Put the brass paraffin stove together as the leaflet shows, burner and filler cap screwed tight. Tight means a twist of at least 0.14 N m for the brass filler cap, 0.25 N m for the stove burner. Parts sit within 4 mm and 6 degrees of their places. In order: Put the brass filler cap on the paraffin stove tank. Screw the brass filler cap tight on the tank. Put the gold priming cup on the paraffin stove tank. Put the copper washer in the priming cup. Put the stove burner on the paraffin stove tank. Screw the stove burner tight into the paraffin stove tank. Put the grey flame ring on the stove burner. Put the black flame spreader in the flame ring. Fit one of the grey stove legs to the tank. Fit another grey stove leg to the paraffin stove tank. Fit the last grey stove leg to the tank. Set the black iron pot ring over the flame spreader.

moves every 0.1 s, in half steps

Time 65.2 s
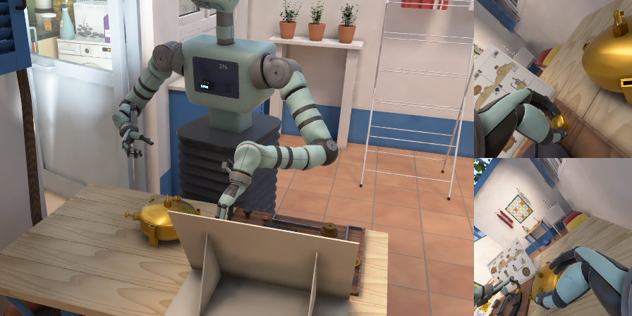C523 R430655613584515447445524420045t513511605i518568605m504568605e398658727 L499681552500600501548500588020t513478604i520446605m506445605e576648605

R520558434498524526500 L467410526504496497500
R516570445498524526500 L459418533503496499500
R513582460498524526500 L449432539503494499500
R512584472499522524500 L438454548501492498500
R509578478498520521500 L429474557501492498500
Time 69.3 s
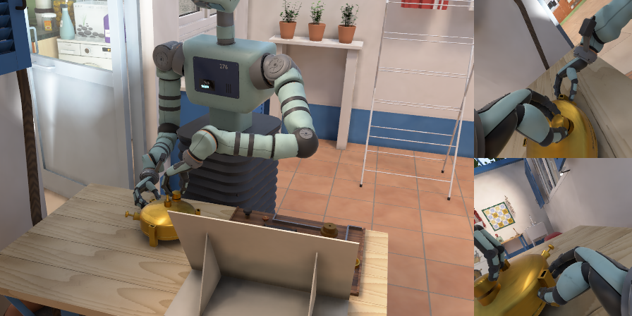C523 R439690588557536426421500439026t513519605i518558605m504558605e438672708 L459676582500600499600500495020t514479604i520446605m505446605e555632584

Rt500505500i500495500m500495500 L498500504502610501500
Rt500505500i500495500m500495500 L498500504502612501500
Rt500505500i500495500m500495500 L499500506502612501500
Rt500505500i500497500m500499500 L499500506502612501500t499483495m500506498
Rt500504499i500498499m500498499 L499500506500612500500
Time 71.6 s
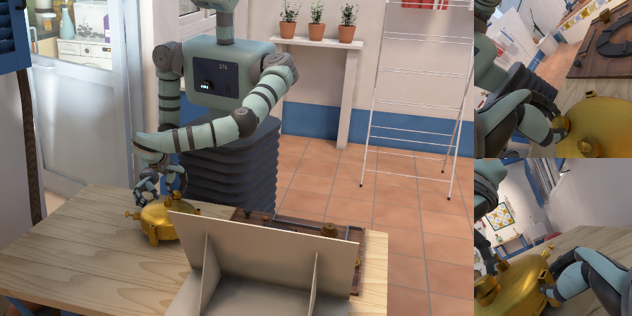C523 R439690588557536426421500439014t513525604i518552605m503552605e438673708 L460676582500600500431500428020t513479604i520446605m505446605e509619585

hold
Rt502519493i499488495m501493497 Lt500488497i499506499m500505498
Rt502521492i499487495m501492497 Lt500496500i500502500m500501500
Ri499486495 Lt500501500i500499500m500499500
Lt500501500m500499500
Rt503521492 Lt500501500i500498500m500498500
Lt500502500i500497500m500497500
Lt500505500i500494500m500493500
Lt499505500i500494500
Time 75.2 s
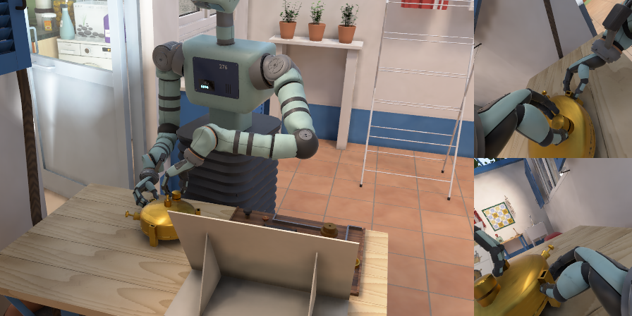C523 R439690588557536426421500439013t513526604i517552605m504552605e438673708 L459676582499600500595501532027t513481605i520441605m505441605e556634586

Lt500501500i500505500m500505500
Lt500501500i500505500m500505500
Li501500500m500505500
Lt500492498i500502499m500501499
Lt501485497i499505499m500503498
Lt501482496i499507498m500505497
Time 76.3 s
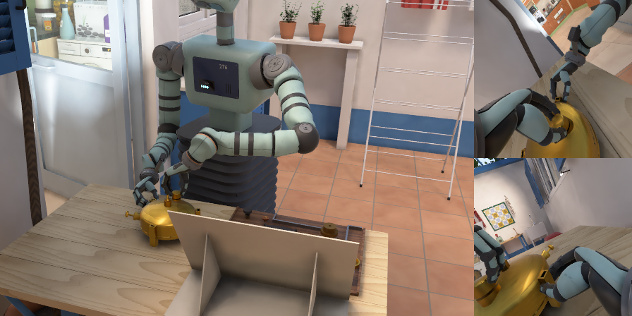C523 R439690588557536426421500439013t513526604i517552605m504552605e438673708 L460676582500600500598500479021t512478604i520444605m505445605e555628583

L499498502500602500500t502486496i499508498m500507497
L501498503500604500500t502484496i499509498m500508497
L501498503500604500500t501484495
L501498503500604500500
L501498503500604500500
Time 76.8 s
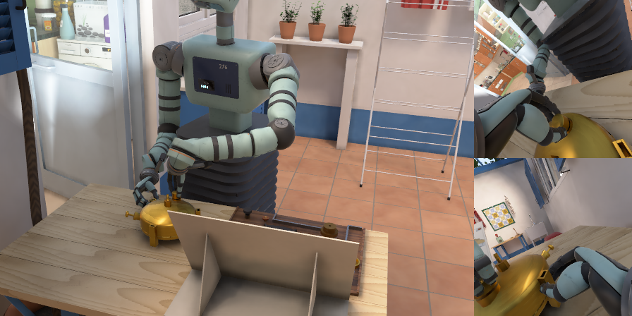C523 R439690588557536426421500439013t513525604i517551605m504552605e438673708 L460676582499600501537501407020t513478604i520444605m505445605e537625580

L501498503498604499500
L501498503498602499500
L501498503498602499500
L502498501498602499500
L502498501496600498500
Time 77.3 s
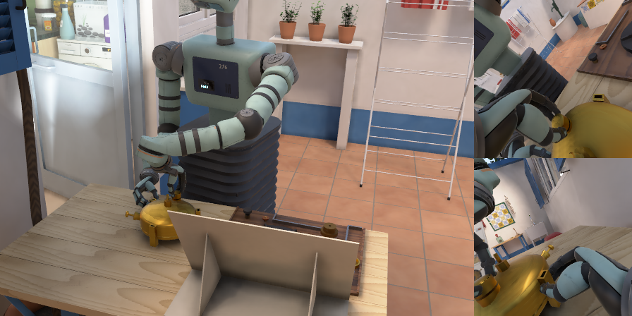C523 R439690588557536426421500439014t513525604i517551605m504552605e438673708 L460676582500600502444501417020t513478604i520445605m505445605e513619584

L502498501496592498500e450478515
L502498501498574499500e465472507
L502498501498542499500
hold
hold
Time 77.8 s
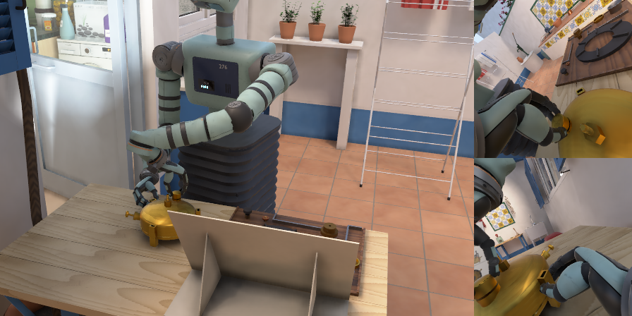C523 R439690588557536426421500439014t513525604i517551605m504552605e438673708 L460676582501600500413501450021t513478604i520444605m505445605e506614586

Lt500489497i499506498m500505498
Lt500497499i500502499m500502499
Lt500501500i500499500m500499500
Rt501521493 Lt500501500i500499500m500499500
Lt500502500i500498500m500498500
Lt500502500i500497500m500498500
Lt500506500i500493500m500493500
Lt500504500i500495500m500493500
Lm500496500
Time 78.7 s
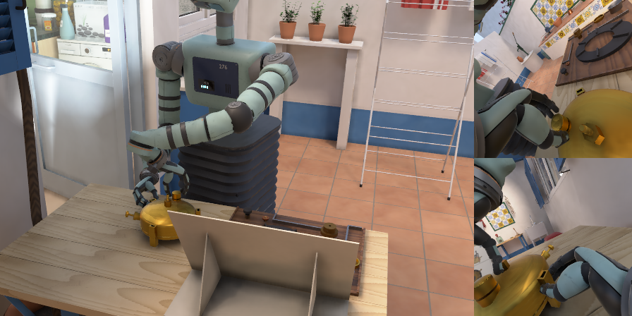C523 R439690588557536426421500439014t512525605i517551605m504552605e438673708 L460676582501600500414501450035t513484604i520437605m505437605e506615586

hold
L502496501500494500500
Rt502522492 L502498501500466500500
L501498503500434500500
L501496503500414500500
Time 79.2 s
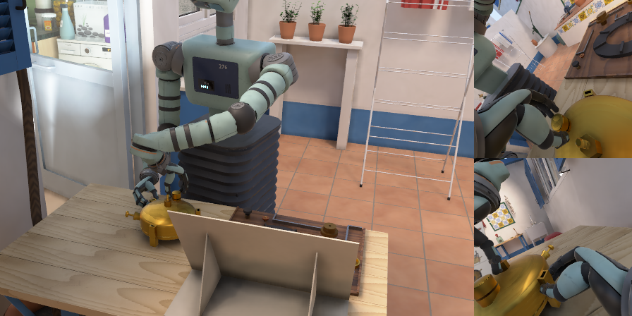C523 R439690588557536426421500439014t512525605i517551605m504552605e438673708 L460676582501600500436501424035t513485604i520437605m505437605e508615584

L501496503500402500500
L502498501500398500500
L502498501501398503500
L501498503501398503500e592510481
L501496503502396501500
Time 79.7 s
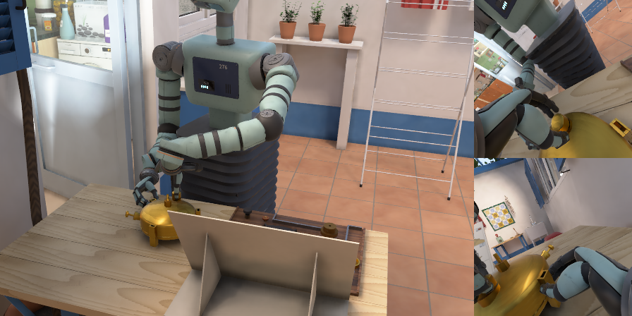C523 R439690588557536426421500439014t512525605i517551605m504552605e438673708 L459676582501600500526500403035t513485604i520437605m505437605e528618578

L502496501502396501500
L500496500499398502500
L501498503499398502500
L501498503501400503500
L501496503501410503500
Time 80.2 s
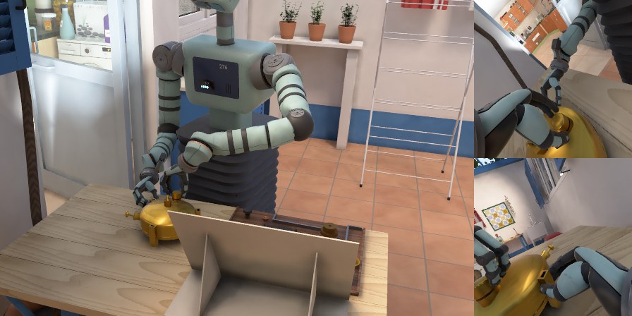C523 R439690588557536426421500439014t512525605i517551605m504552605e438673708 L460676582501600500594499466035t513485604i520437605m505437605e550616577

L498496504501428503500
L497496505498458504500
L500496504499486502500
hold
hold
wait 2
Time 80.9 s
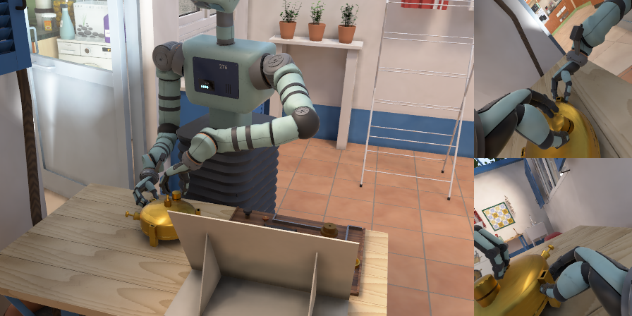C523 R439690588557536426421500439014t512525605i517551605m504552605e438673708 L459676582499600500600501491035t513485604i520437605m505437605e553615577

hold
L501498503
hold
L501498503
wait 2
Lt500497500i500504500m500503500
Lt500495500i500505500m500505500
Li500505500m500505500
Lt500496500i500505500m500505500
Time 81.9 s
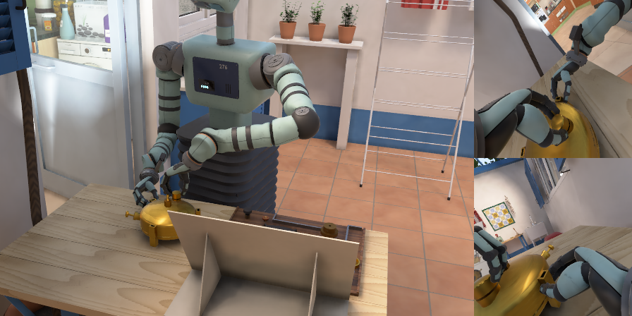C523 R439690588557536426421500439014t512525605i517551605m504552605e438673708 L459676582499600500600501491026t513481604i520442605m505442605e553615577

Lt500501500i500505500m500505500
Li500505500m500505500
Li500501500m500503500
Lt501493499i499503499m500502499
Lt501487497i499506498m500505497
Lt501485497i499507498m500506497
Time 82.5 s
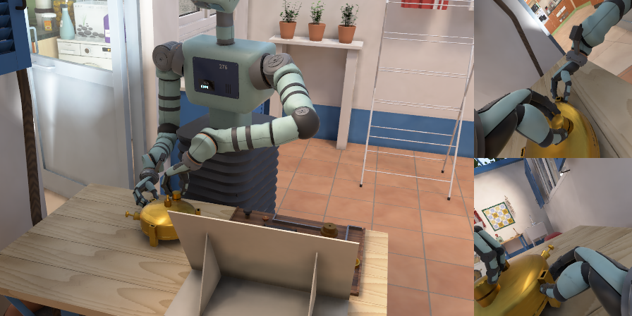C523 R439690588557536426421500439014t512525605i517551605m504552605e438673708 L459676582499600500600501491021t513480604i520445605m505445605e553615577

Rt503522492m499493498 L501498503500508500500
L501498503500536500500i499508498m500507498
L501498503498566499500t501487497
L501498503498586499500t501486496
L501498503500598500500t501485496i498509497m500508497
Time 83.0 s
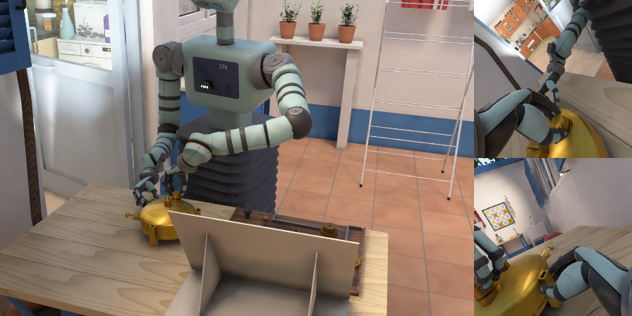C523 R439690588557536426421500439014t513525605i517551605m502552606e438673708 L460676582500600500581500442021t513478604i521445605m505445605e548615576

L501498503502604501500
L499498502500604500500
L499498502500604500500
L501498503498604499500
L501498503498604499500
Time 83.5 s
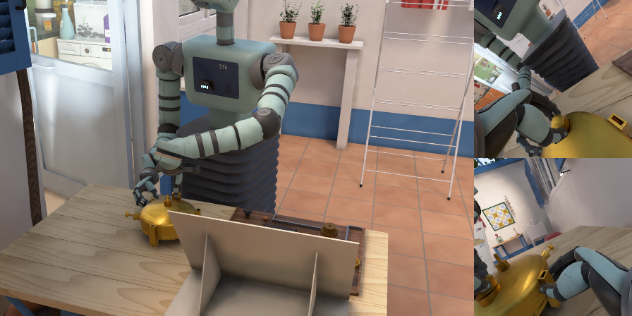C523 R439690588557536426421500439014t513525605i517551605m502552606e438673708 L460676582499600501496501400020t513479604i520446605m505446605e526617579

L500498500498604499500
L500498500496604498500
L502498501496602498500
L502498501496602498500
L500498500496602498500e461484516
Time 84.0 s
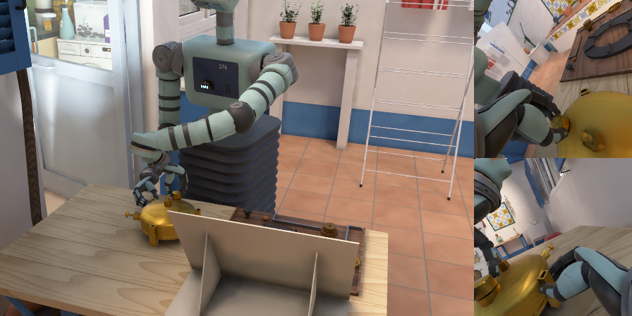C523 R439690588557536426421500439014t513525605i517551605m502552606e438673708 L460676582500600501415501447020t513479604i520445605m505446605e507615585

L500498500498592499500e474478507
L500498500498574499500e487482503
L500498500497542501500
hold
hold
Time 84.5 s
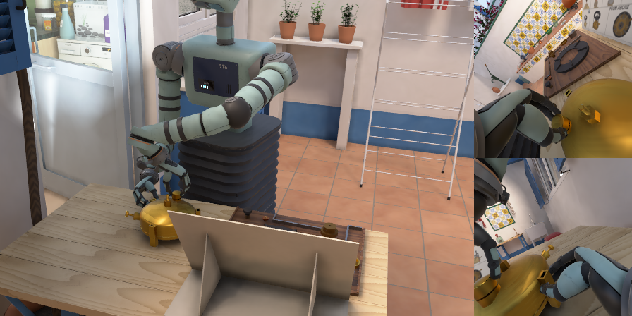C523 R439690588557536426421500439014t513525605i517551605m502552606e438673708 L460676582500600501401500490021t513479604i520445605m505445605e504611585

Lt500490497i499506498m500505498
Lt500497500i500502500m500502500
Lt500501500i500499500m500499500
Lt500501500i500499500m500499500
Lt500502500i500498500m500498500
L502498501498500499500t500503500i500498500m500498500
Rt502522492i500487495m501493497 Lt500506500i500494500m500493500
Lt500504500
Lt500502500
